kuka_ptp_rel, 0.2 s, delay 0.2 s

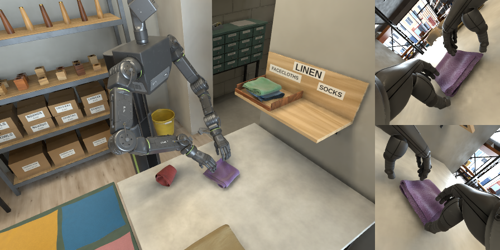R joints 28 50 -77 105 -14 -49 91, 453 -183 53, 20 7 -98, 98 3 20, 56, tips 12 6 105, 17 74 106, 3 74 106, -10 75 102, -23 76 91. L joints 31 13 -68 78 11 -32 31, 489 -83 53, 17 -18 -97, -72 65 -25, 56, tips 12 -5 104, 18 -74 105, 3 -74 105, -11 -74 102, -23 -75 92. Torso joints 830. Base. Camera 756 -932 907, -38 72 -58, 90 42 -8

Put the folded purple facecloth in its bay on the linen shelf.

R: PTP_REL {A1 -0.30, A2 -0.61, A3 -0.07, A4 -0.93, A5 -0.61, A6 -0.09, A7 -0.04}
R: GRIP(55.1)
R: SET_thumb({thumb_x 0.1, thumb_y -1.4, thumb_z 0.0})
L: PTP_REL {A1 0.62, A2 -0.85, A3 -0.65, A4 -1.99, A5 1.21, A6 0.70, A7 -0.59}
L: GRIP(54.4)
